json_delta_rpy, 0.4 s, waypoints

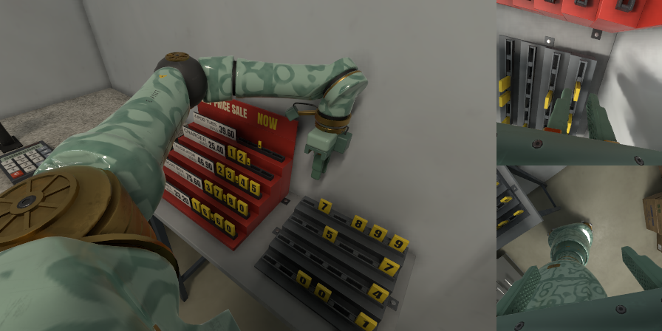R 313 -153 427, 0 0 -100, 0 -100 0, 110. L 508 347 185, 0 1 -100, 96 30 0, 22. Base. Head 56 38. Camera 119 72 553, 44 65 -62, 83 -56 0

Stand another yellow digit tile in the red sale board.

{"right": {"position": {"x": 0.3, "y": -0.1, "z": -0.1}}, "left": {"position": {"x": 13.0, "y": -31.1, "z": -69.2}, "rotation": {"roll": -0.2, "pitch": -0.2, "yaw": -0.1}}, "base": {"forward": 0.0, "left": -0.1, "turn_left": 0.0}, "head": {"pan": -0.1, "tilt": 0.0}}
